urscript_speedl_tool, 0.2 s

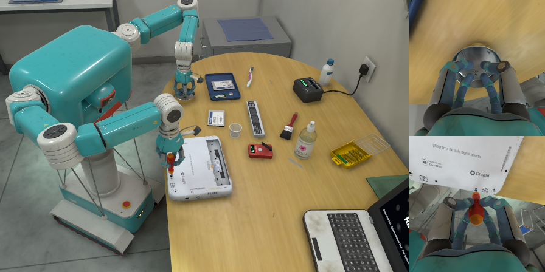R -85 798 708, -1 100 -1, -41 -2 -91, 17, tips 0 -16 122, 14 0 122, 0 14 122, -16 0 122. L -64 899 1208, 0 100 0, 16 0 -99, 22, tips 0 17 123, 18 0 123, 0 -18 123, -18 0 123. Base. Camera 1674, 2 69 72, 100 -3 0

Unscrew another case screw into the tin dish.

speedl(in_tool([0.001, -0.004, -0.003, 0.00, 0.05, -2.00]), a=5) # right
rq_move(251) # right
set_thumb([0.000, 0.023, -0.026]) # right
set_index([-0.028, -0.005, -0.043]) # right
set_middle([-0.005, -0.020, -0.043]) # right
set_ring([0.032, -0.007, -0.042]) # right
speedl(in_tool([0.000, 0.000, 0.000, 0.00, 0.00, 0.00]), a=5) # left
rq_move(211) # left
set_thumb([0.000, 0.000, 0.000]) # left
set_index([0.000, 0.000, 0.000]) # left
set_middle([0.000, 0.000, 0.000]) # left
set_ring([0.000, 0.000, 0.000]) # left
set_base([0.000, 0.000, 0.00])
